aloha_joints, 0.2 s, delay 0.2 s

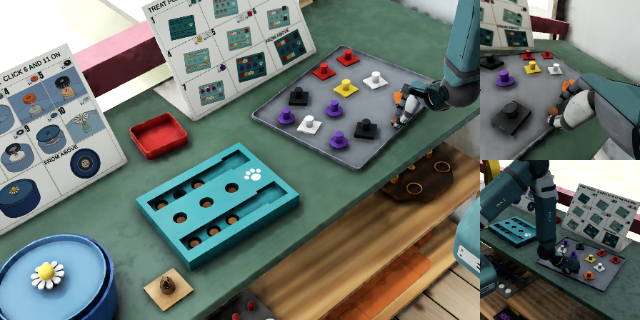R joints 17 42 133 -40 41, 526 -104 843, 35 31 -88, 66 -75 0, 18, tips 15 24 125, 16 70 126, 6 44 74. Torso joints 663. Camera -222 764 1785, 63 -36 -68, -57 -82 -9
[0.290, 0.741, 2.322, -0.705, 0.721, 0.19, 0.015, 0.024, 0.125, 0.016, 0.070, 0.126, 0.006, 0.044, 0.074, 0.663]

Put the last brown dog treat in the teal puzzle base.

[0.282, 0.762, 2.309, -0.713, 0.722, 0.13, 0.015, 0.029, 0.124, 0.016, 0.064, 0.126, 0.006, 0.044, 0.074, 0.663]
